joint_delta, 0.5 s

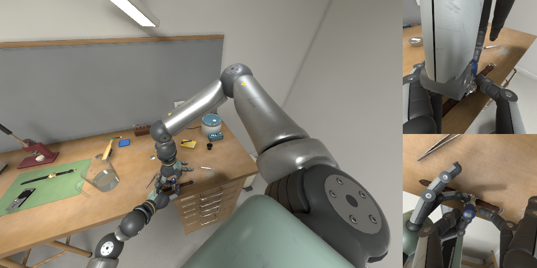R joints 106 32 -124 114 -61 2 -108, 466 -163 73, 0 0 -100, 12 -99 0, 34, tips 0 -27 145, 23 102 129, 0 24 146, -23 100 132. L joints 9 15 -42 104 -32 -24 109, 464 -156 41, 37 -84 -40, -92 -39 -4, 20, tips 0 19 144, 23 -78 145, 0 -18 146, -23 -78 145. Torso joints 835. Base. Head -39 41. Camera 120 -53 670, 58 -47 -66, -63 -78 0

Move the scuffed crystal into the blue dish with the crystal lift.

R514493482503517505277484t500509500i500500499m500491501r500503497 L500500500499500500499485t500477490i500500500m500537479r500500500 B500500500
